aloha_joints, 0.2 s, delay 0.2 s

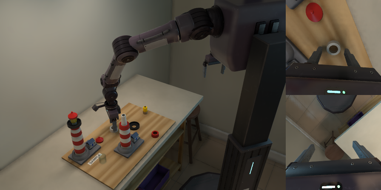R joints -6 4 -28 112 3 -105 25, 369 -70 214, 0 0 -100, 0 100 0, 110. L joints 34 73 -88 67 -36 5 -2, 293 566 48, 0 0 -100, 100 3 0, 64. Torso joints 930. Base. Camera -857 731 1021, 79 -23 -56, -30 -95 -2
[0.589, 1.277, -1.537, 1.166, -0.626, 0.080, -0.038, 0.58, -0.107, 0.076, -0.496, 1.961, 0.060, -1.831, 0.443, 1.00, 0.930, 0.000, 0.000, 0.000]

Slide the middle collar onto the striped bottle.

[0.577, 1.199, -1.570, 1.067, -0.581, 0.105, -0.039, 0.58, -0.109, 0.077, -0.496, 1.960, 0.060, -1.828, 0.444, 1.00, 0.931, 0.000, 0.000, 0.000]
